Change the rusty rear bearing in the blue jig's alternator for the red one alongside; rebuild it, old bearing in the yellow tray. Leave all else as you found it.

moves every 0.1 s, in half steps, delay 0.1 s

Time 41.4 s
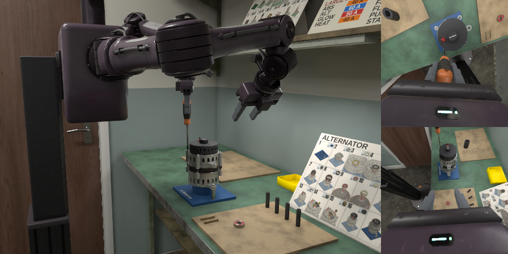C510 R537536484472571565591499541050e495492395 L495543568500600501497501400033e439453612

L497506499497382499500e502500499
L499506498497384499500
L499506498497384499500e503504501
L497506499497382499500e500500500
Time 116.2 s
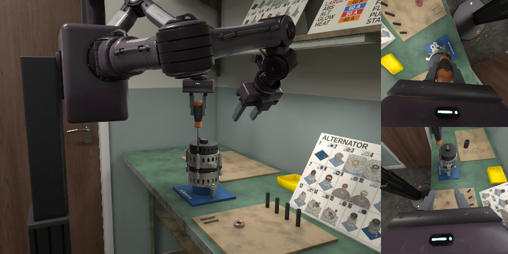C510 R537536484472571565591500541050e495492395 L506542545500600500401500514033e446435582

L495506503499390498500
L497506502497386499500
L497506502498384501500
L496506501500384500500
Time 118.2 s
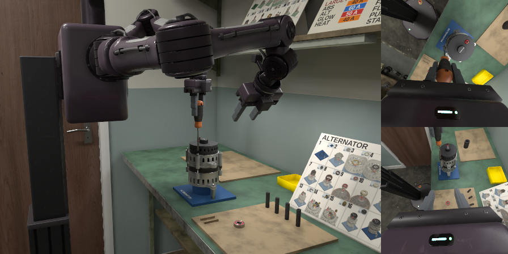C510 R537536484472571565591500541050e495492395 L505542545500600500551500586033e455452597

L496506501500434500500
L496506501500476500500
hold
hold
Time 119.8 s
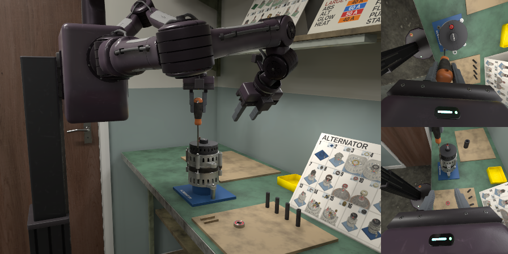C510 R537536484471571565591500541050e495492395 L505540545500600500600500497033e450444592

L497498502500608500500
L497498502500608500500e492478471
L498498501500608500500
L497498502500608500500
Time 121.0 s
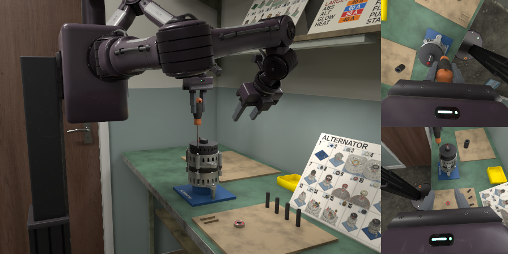C510 R537536484471571565591500541050e495492395 L505540546500600500426500433033e444433581

L496498501500610500500e505502497
L496498501500600500500
L497498502500562500500
L497498502500522500500
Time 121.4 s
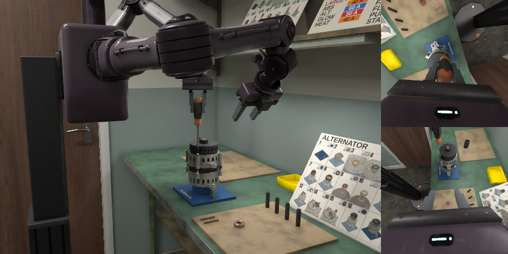C510 R537536484472571565591500541050e495492395 L505540545500600500401500513033e444433581

hold
L496498501500500500500
L497500502
L498504501
L498510501
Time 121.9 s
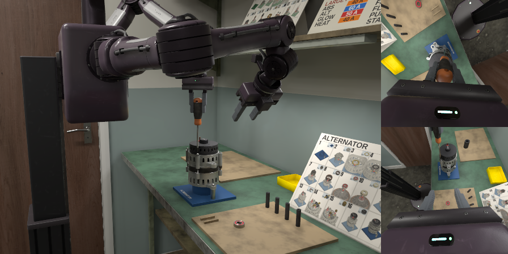C510 R537536484472571565591500541050e495492395 L505540545500600500401500517033e443433580

L496512501
L496512501500492500500
L497508502500452500500
L497506502500410500500
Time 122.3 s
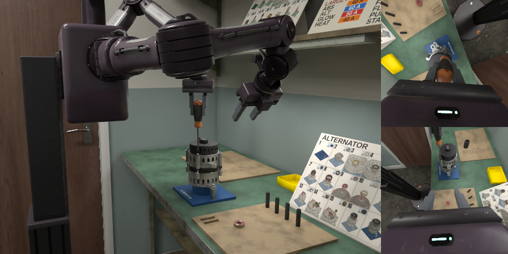C510 R537536484472571565591500541050e495492395 L506542545500600500400500510033e445434580

L497506502499390498500
L495506503497386499500
L495506503497384499500
L497506502500384500500
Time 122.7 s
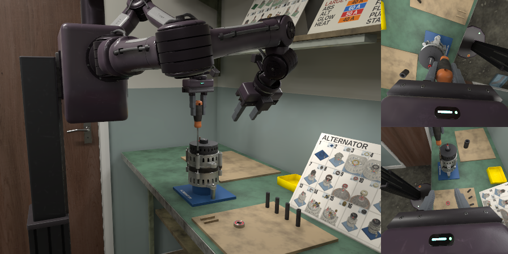C510 R537536484472571565591499541050e495492395 L505542545500600500425500434033e448438586

L496506501500384500500e518528519
L496506501500384500500
L496506501499386498500
L497506502499386498500e515528519
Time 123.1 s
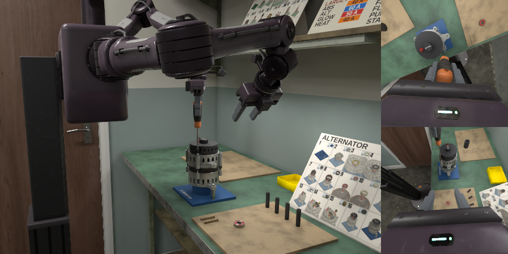C510 R537536484472571565591500541050e495492395 L505542545500600501502501400033e451444591

L497506502499384498500
L497506502499384498500
L497506502499384498500e515528514
L497506502498384501500
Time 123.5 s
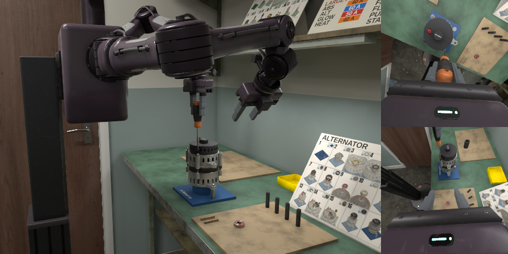C510 R537536484472571565591499541050e495492395 L505542545500600500570500428033e453449596

L497506502500386500500e511516505
L496506501500386500500e504506499
L496506501500384500500e503502498
L496506501500384500500e503502498
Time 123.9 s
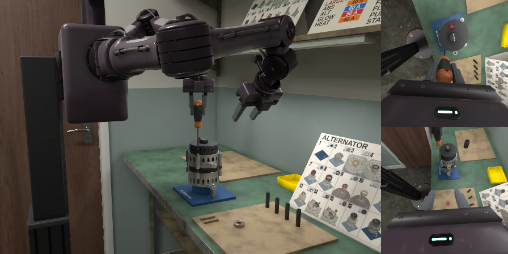C510 R537536484471571565591500541050e495492395 L505542545500600500598500518033e454452597

L497506502500384500500e506508501
L497506502500386500500e504504499
L497506502500386500500e507508503
L497506502500392500500
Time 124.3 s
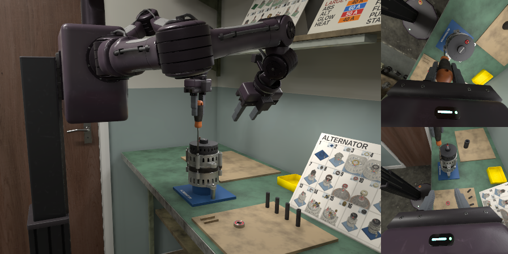C510 R537536484472571565591499541050e495492395 L505542545500600500559500580033e455452597

L497506502500432500500
L495506503500476500500
hold
hold
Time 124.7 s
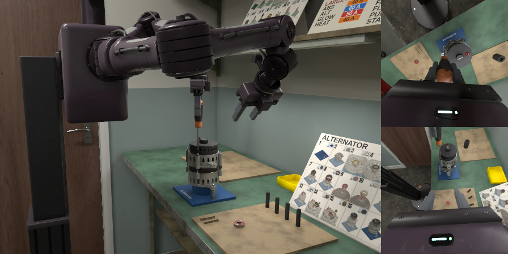C510 R537536484472571565591500541050e495492395 L505542545500600500512500599033e456455598

L496496501500506500500e497488492
L496488501500514500500e490474485
L496484501500524500500e487470482
L496484501500538500500e491476487
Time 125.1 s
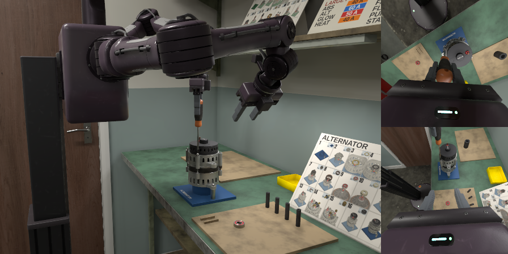C510 R537536484471571565591500541050e495492395 L505541545500600500517500599033e454452597

L496486501500558500500e492480488
L497486502500576500500e491480487
L498488501500592500500e494484485
L499490496500604500500
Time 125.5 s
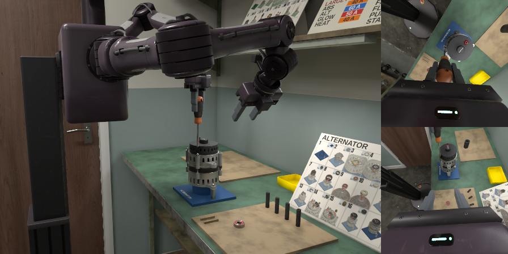C510 R537536484472571565591500541050e495492395 L505538545500600500556500583033e451447595

L504492492500610500500
L510490490499612498500
L515492490499612498500e499476464
L519494489500610500500e501476456
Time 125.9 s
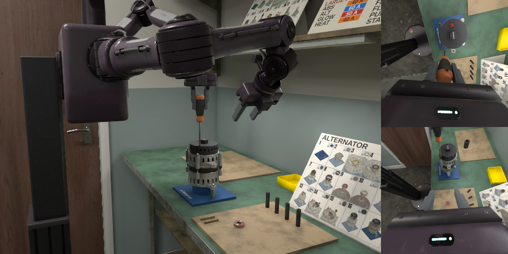C510 R537536484471571565591500541050e495492395 L508536543500600500600500505033e450443591

L523494491502610499500e504480453
L529494492499612498500e504484453
L532496497499612498500e506486452
L534498503500612500500e507490451
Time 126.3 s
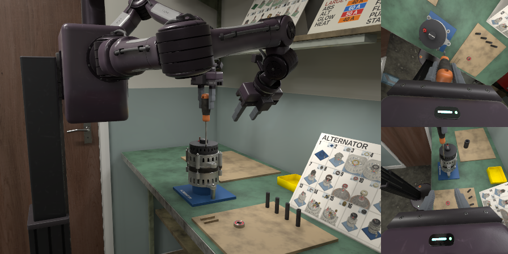C510 R537536484472571565591500541050e495492395 L513536541500600500577500436033e450438581

L534498511500612500500e507492454
L533498516499610498500e506494459
L530500523499610498500e507496464
L527500528499612498500e507500468
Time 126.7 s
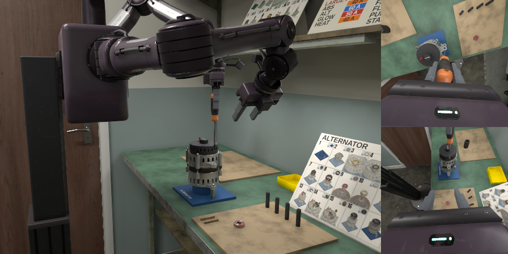C510 R537536484472571565591500541050e495492395 L521536543500600500503500400033e451435571

L518502529500610500500e512508489
L513502530500606500500e516514506
L509504530500608500500e517516517
L505506528500610500500e517520525
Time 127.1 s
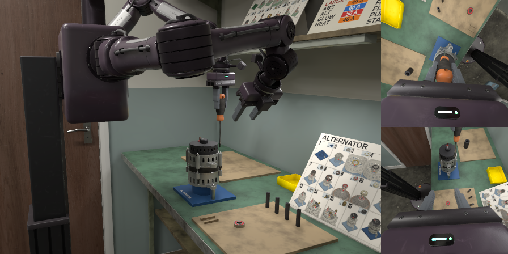C510 R537536484472571565591499541050e495492395 L527536550500600500422500438033e452436569

L502506523500612500500e518522529
L498506518500612500500e518524529
L497504514500612500500e514520520
L496504508500606500500e506506498
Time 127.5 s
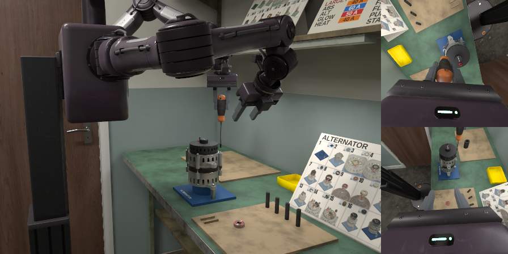C510 R537536484472571565591500541050e495492395 L528538554500600500402500518033e455440576

L495502503500568500500
L496500501500526500500
hold
hold
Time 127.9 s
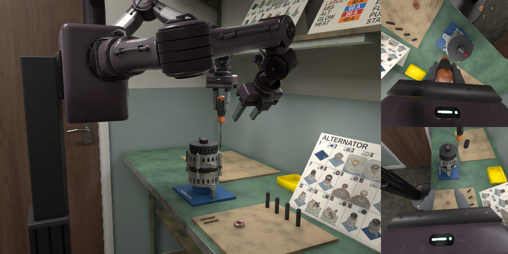C510 R537536484472571565591499541050e495492395 L528539555500600500417500556033e455440576

L497498502500500500500
hold
hold
hold
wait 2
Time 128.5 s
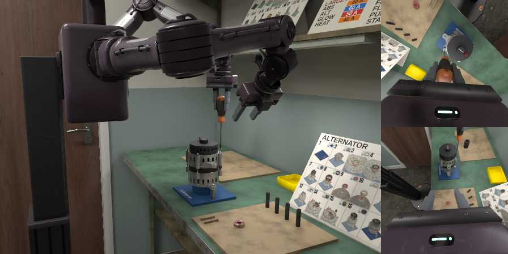C510 R537536484471571565591500541050e495492395 L528539555500600500417500556033e455440575

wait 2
L495508503500516500500
L495514503500532500500
L495514503499538498500
L496512501499534498500
